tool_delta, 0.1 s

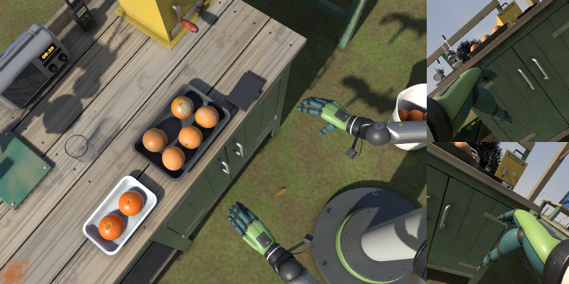R 212 1288 488, -52 83 20, -61 -53 60, 96, tips 15 -12 123, 21 104 125, 4 107 126, -12 107 122, -27 102 104. L -12 1323 172, -44 74 50, 49 67 -56, 96, tips 15 12 123, 22 -106 124, 3 -106 125, -12 -107 122, -28 -104 102. Camera 2027, -9 95 31, 100 9 0

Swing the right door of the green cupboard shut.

done
